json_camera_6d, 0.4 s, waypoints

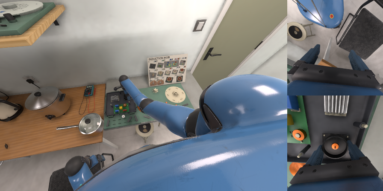R -158 2 943, 0 58 82, -42 -74 52, 76. L -307 444 616, 0 57 82, -79 51 -35, 94. Base. Camera 1620, 0 -57 -82
{"right": {"position": [-0.158, 0.002, 0.943], "rotation": [-0.910, 0.337, -0.242, -0.415, -0.744, 0.523], "gripper": 0.076}, "left": {"position": [-0.307, 0.444, 0.616], "rotation": [0.619, 0.643, -0.451, -0.786, 0.509, -0.351], "gripper": 0.094}, "base": [0.000, 0.000, 0.000]}

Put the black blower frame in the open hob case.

{"right": {"position": [-0.158, 0.005, 0.946], "rotation": [-0.910, 0.337, -0.242, -0.415, -0.744, 0.523], "gripper": 0.066}, "left": {"position": [-0.307, 0.445, 0.615], "rotation": [0.619, 0.643, -0.451, -0.786, 0.509, -0.351], "gripper": 0.094}, "base": [0.000, 0.000, 0.000]}
